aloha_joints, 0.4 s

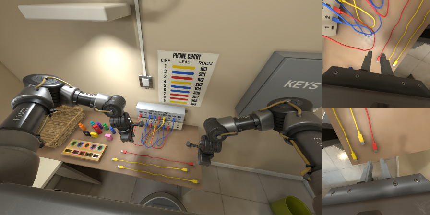R joints 81 24 -120 118 -64 -22 93, 379 -184 903, 0 0 -100, 100 -5 0, 22. L joints 88 36 -115 119 -64 -19 87, 437 228 961, 10 -6 -99, -99 -14 -9, 24. Torso joints 875. Base. Camera 130 10 1572, 69 9 -72, 12 -99 0
[1.532, 0.629, -1.999, 2.084, -1.111, -0.329, 1.526, 0.22, 1.419, 0.422, -2.086, 2.057, -1.111, -0.385, 1.628, 0.20, 0.875, 0.000, 0.000, 0.000]

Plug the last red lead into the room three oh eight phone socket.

[1.524, 0.570, -2.137, 2.062, -1.249, -0.345, 1.456, 0.22, 1.363, 0.417, -2.096, 1.994, -1.076, -0.418, 1.571, 0.20, 0.873, 0.000, 0.000, 0.000]
